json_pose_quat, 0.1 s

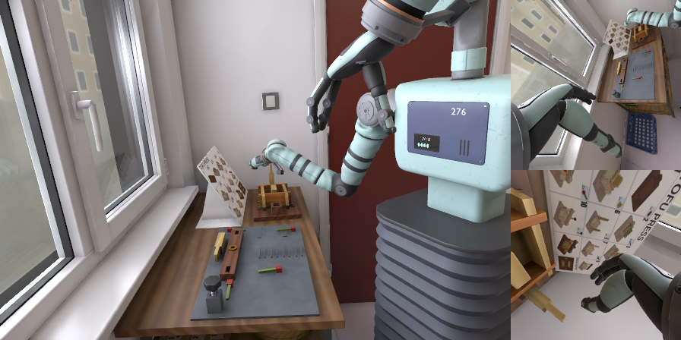R 184 -764 198, -53 -72 -44, 83 -55 -9, 33, tips 9 15 104, 18 61 105, 3 60 105. L 480 139 494, 0 0 -100, -34 94 0, 81, tips 13 10 103, 18 -89 104, 3 -90 105. Base. Camera 772 461 557, -40 -88 -27, -90 43 -8
{"right": {"position": [0.184, -0.764, 0.198], "rotation": [0.214, 0.736, 0.425, -0.481], "gripper": 0.033, "thumb": [0.009, 0.015, 0.104], "index": [0.018, 0.061, 0.105], "middle": [0.003, 0.060, 0.105]}, "left": {"position": [0.480, 0.139, 0.494], "rotation": [0.001, 0.173, -0.985, -0.001], "gripper": 0.081, "thumb": [0.013, 0.010, 0.103], "index": [0.018, -0.089, 0.104], "middle": [0.003, -0.090, 0.105]}, "base": [0.000, 0.000, 0.000]}

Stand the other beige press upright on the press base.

{"right": {"position": [0.228, -0.727, 0.179], "rotation": [0.206, 0.746, 0.433, -0.462], "thumb": [0.009, 0.014, 0.104], "index": [0.018, 0.060, 0.104]}}
